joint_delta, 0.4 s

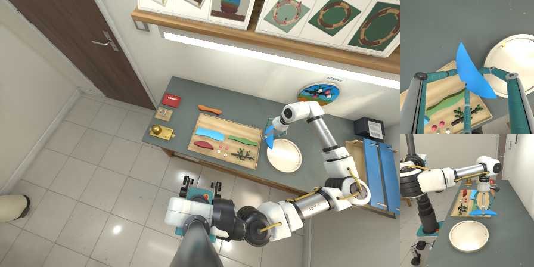R joints 104 66 -93 92 -88 93 4, 551 -363 77, 0 0 -100, -93 -37 0, 58, tips 0 -34 199, 34 19 200, -29 17 199. Torso joints 247. Base. Camera 149 1 945, 35 7 -93, 18 -98 -1

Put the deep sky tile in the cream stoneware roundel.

R512557492463494508838485t500501500i491497499m506500499 T498 B500500500
